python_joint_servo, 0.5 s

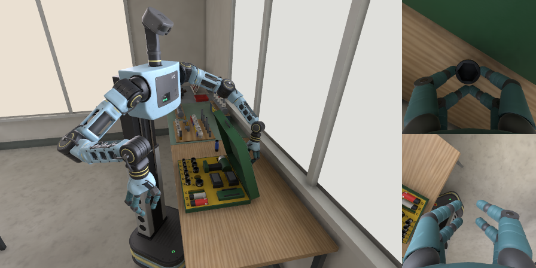R joints -33 51 40 119 62 -105 112, 303 -477 266, 0 0 -100, -34 -94 0, 24, tips 18 -20 131, 19 21 131, -19 20 131, -19 -20 131. L joints 67 33 -112 53 112 -53 -13, 504 250 56, -10 -22 -97, -91 42 0, 35, tips 19 24 131, 19 -27 131, -19 -5 125, -19 5 125. Torso joints 856. Base. Camera 708 -894 812, -38 81 -45, 91 42 -1
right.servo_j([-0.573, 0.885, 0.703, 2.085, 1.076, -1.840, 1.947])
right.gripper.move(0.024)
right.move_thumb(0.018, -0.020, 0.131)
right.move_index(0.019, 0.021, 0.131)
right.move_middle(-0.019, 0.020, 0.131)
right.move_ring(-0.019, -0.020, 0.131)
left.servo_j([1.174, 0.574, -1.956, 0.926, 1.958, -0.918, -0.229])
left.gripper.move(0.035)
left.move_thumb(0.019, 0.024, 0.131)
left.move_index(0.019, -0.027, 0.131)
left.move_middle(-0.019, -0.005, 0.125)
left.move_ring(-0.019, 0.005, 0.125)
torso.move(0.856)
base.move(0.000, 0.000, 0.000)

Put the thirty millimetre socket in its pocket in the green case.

right.servo_j([-0.574, 0.884, 0.706, 2.087, 1.077, -1.841, 1.946])
left.servo_j([1.606, 0.933, -2.109, 1.588, 1.801, -1.026, 0.631])
left.gripper.move(0.020)
left.move_thumb(0.019, -0.002, 0.120)
left.move_index(0.019, 0.015, 0.110)
left.move_middle(-0.019, 0.013, 0.114)
left.move_ring(-0.019, -0.012, 0.114)
